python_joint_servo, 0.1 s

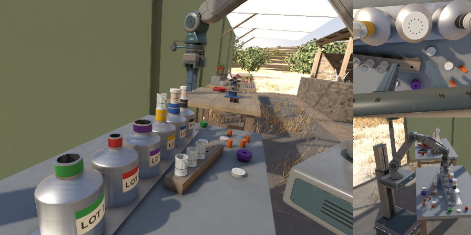R joints -21 31 -6 88 3 61 -21, 589 162 255, 0 0 -100, 59 -81 0, 51. Torso joints 517. Base. Camera 16 622 338, 79 -55 -27, -56 -83 6
arm.servo_j([-0.371, 0.543, -0.103, 1.534, 0.057, 1.068, -0.372])
arm.gripper.move(0.051)
torso.move(0.517)
base.move(0.000, 0.000, 0.000)

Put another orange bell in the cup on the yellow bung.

arm.servo_j([-0.282, 0.545, -0.109, 1.607, 0.062, 0.993, -0.472])
